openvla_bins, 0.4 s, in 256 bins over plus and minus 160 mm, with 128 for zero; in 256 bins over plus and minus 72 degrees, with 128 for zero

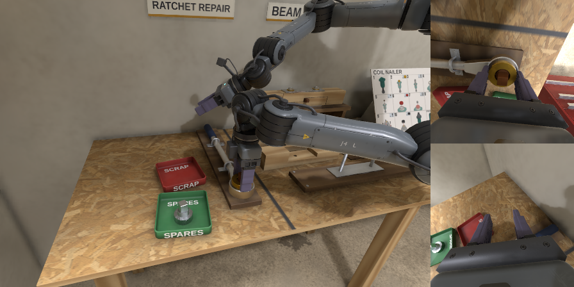R -46 -119 756, -84 43 34, 11 -47 88, 46. L 72 97 619, -4 87 49, 19 48 -85, 56. Base. Camera 443, 4 -88 -48

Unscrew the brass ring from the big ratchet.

128 128 128 128 128 128 126 128 128 128 131 56 89 125 128 128 128
